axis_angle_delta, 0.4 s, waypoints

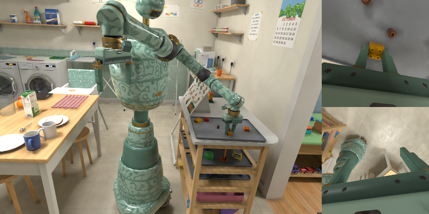R 336 -485 422, 0 0 -100, 0 -100 0, 110. L 538 228 22, -2 1 -100, 67 74 0, 30. Base. Camera 859 -909 610, -56 74 -37, 78 62 5

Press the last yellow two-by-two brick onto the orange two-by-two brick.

right position: 0.0 0.0 0.0; rotation: -0.88 0.33 -0.35 0.1
left position: 0.0 0.0 2.0; rotation: -0.15 -0.30 -0.94 0.9; gripper: 2.0
base: 0.0 0.0 0.1
